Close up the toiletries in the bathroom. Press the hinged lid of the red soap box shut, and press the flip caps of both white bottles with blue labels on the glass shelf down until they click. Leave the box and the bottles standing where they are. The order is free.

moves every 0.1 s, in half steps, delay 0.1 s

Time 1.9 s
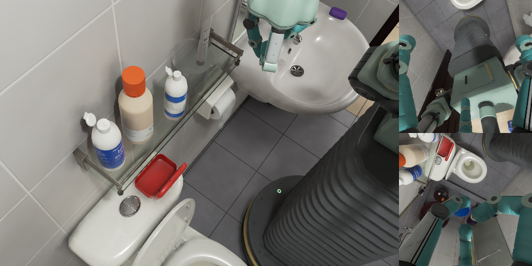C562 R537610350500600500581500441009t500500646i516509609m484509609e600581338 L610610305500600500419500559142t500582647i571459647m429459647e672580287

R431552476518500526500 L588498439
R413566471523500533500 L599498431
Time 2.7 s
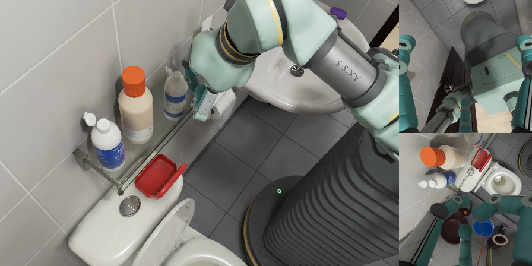C562 R511629343471593522576536445010t500500646i516509609m483510608e588606314 L635610287500600500419499559142t500582647i571459647m429459647e697581272

R393580471526500539500e456634446 L527498485
R396578473525500537500e461628458
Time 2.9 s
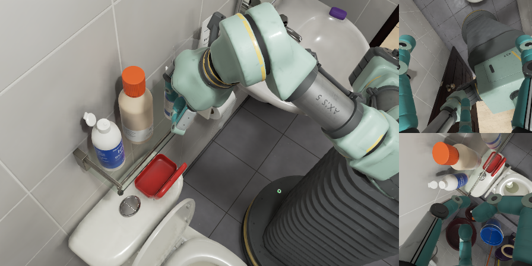C562 R503635341462588528571547448010t500500646i516509609m483510608e585615309 L639610284500600500419500559142t500582647i571459647m429459647e701581270

R403572474524500536500
R418562478520498529500
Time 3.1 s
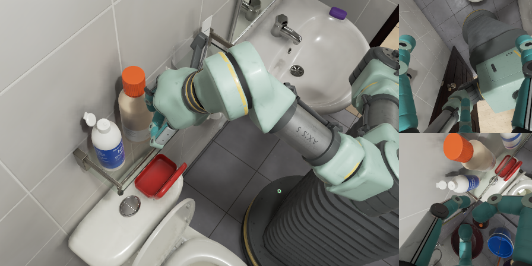C562 R494641339454582534566557452010t500500646i516509609m483510608e582625305 L640610283500600500419500559142t500582647i571459647m429459647e702581270

R436550483516498525500
R457532490511498517500
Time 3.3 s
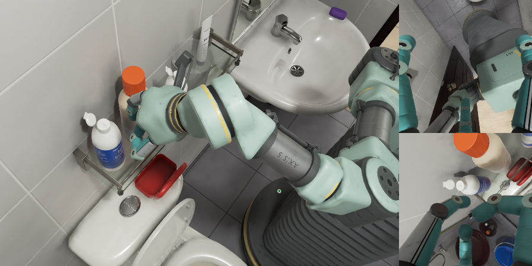C562 R487646337447575539561566456010t500500646i516509609m483510608e579634303 L640610283500600500419500559142t500582647i571459647m429459647e702581270

R478518495
hold
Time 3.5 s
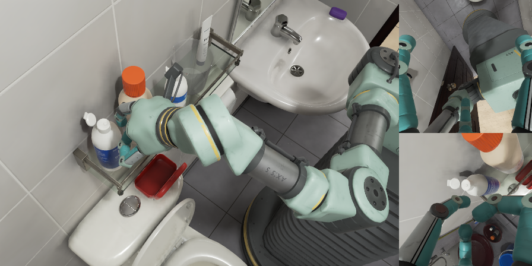C562 R482649336443571542558570458010t500500646i516509609m483510608e577639302 L640610283500600500419500559142t500582647i571459647m429459647e702581270

hold
hold
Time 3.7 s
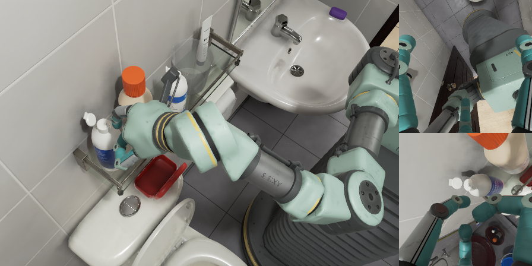C562 R481650336442569542556572459010t500500646i516509609m483510608e577641302 L640610283500600500419500559142t500582647i571459647m429459647e702581270

hold
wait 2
R503496504 L504498505
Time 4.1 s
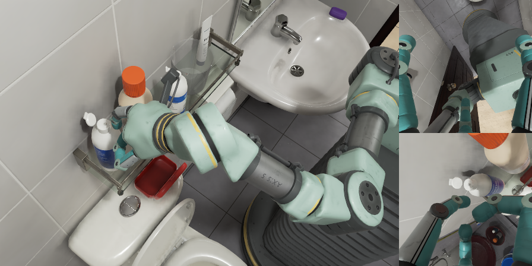C562 R481650336442569542556572459010t500500646i516509609m483510608e577642302 L640610283500600500419500559142t500582647i571459647m429459647e702581270

hold
R504494505
hold
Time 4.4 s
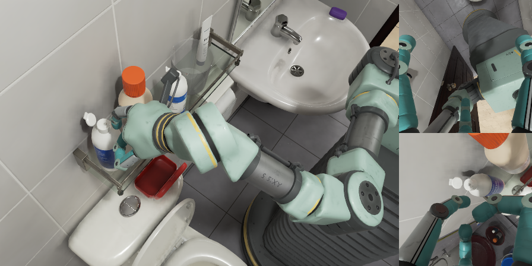C562 R481650336442569542556572459010t500500646i516509609m483510608e577641302 L640610283500600500419500559142t500582647i571459647m429459647e702581270

hold
hold
